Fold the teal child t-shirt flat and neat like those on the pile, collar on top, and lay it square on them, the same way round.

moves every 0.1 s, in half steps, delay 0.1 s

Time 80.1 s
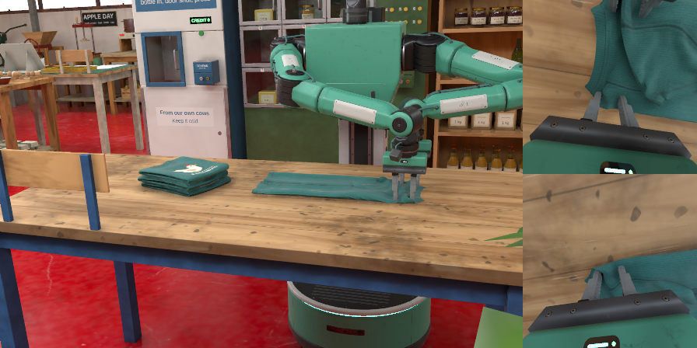C517 R591628613501600504406500533029e521557671 L603629646496599490406500533028e697562651

R493502503498500500494 L493504505500500500495
R491502503 L493504503
R493504503500500500496 L493502503500500498495
R491504503 L493502505
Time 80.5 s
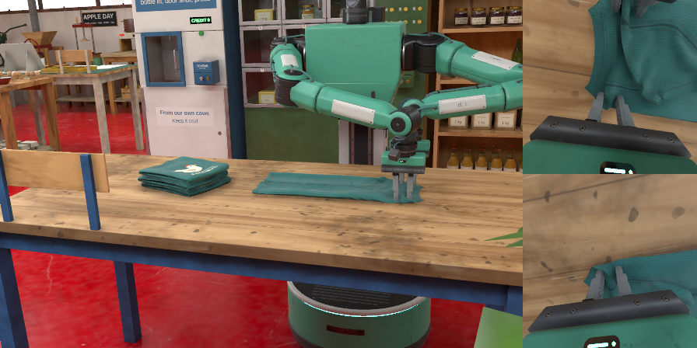C517 R590628613501600503405500533019e520556671 L602629646496599490406500533019e696562650

R491502503500502498494 L493504505500500500495
R491502505 L493504505
R491504505500500500493 L493504505500500500493
R493504505500500500493 L495502505500500500493
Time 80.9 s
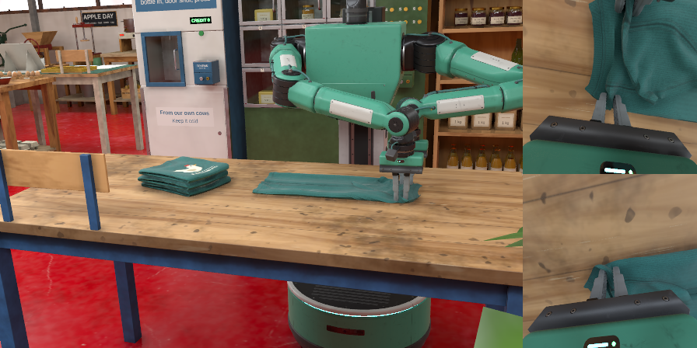C517 R589628614501600503406500533005e518556671 L601628646496599490406500533007e695562650

R493504503500500500500 L497504504
L497504504
R496502501
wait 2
R496504501
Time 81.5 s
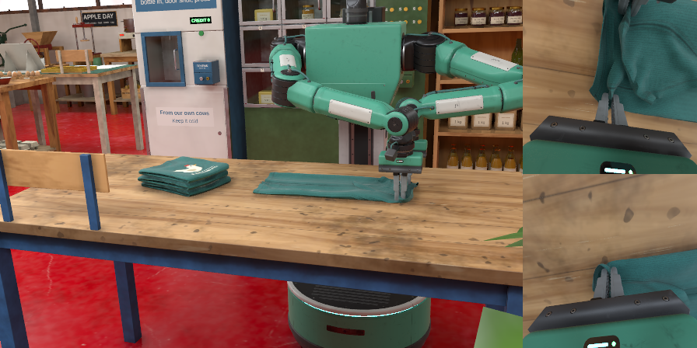C517 R589628614501600503406500533005e517556671 L601628646496599490406500533007e694563650

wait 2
R491494503 L495492505
R489482504 L491482507
R487474506 L489474506
R487468506 L489470506
R485466506 L487466506
